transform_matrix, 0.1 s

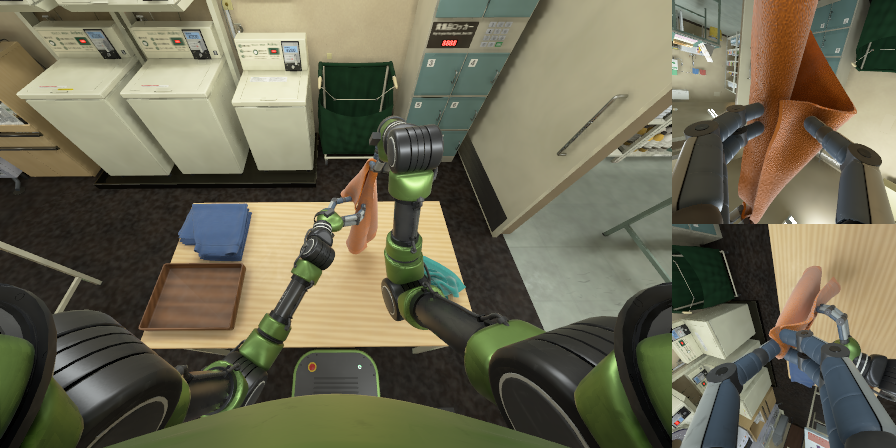R 597 -110 1386, 41 9 -91, -91 1 -41, 0, tips 0 -11 145, 12 3 146, -12 5 147. L 604 -64 1186, 66 -73 -17, 72 68 -9, 44, tips 0 31 146, 12 -30 146, -12 -29 146. Base. Head 0 57. Camera 125 0 1831, 53 0 -85, 0 -100 0
right matrix: 0.026 -0.910 0.413 0.597 -0.996 0.014 0.093 -0.110 -0.091 -0.414 -0.906 1.386; gripper: 0.000; thumb: 0.000 -0.011 0.145; index: 0.012 0.003 0.146; middle: -0.012 0.005 0.147
left matrix: -0.185 0.724 0.665 0.604 0.060 0.683 -0.728 -0.064 -0.981 -0.095 -0.169 1.186; gripper: 0.044; thumb: 0.000 0.031 0.146; index: 0.012 -0.030 0.146; middle: -0.012 -0.029 0.146
base: 0.000 0.000 0.000
head: -0.002 0.999

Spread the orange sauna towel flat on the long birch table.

right matrix: 0.026 -0.911 0.412 0.597 -0.995 0.014 0.094 -0.109 -0.091 -0.413 -0.906 1.386; thumb: 0.000 0.009 0.134; index: 0.012 -0.013 0.138; middle: -0.012 -0.013 0.138
left matrix: -0.184 0.724 0.665 0.604 0.060 0.683 -0.728 -0.064 -0.981 -0.095 -0.169 1.186
